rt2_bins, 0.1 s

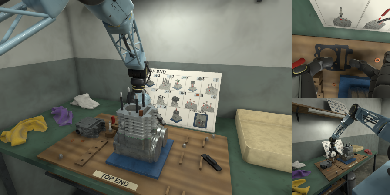R 831 -14 29, 0 4 -100, 14 -99 -4, 42, tips 0 -34 158, 30 124 157, 0 31 160, -30 125 157. Base. Camera 204 -407 442, 82 45 -35, 48 -88 -1

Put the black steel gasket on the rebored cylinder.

0 128 128 124 128 128 128 185 128 128 128 128 128 128 128 128 128 128 128 128 128 128 128
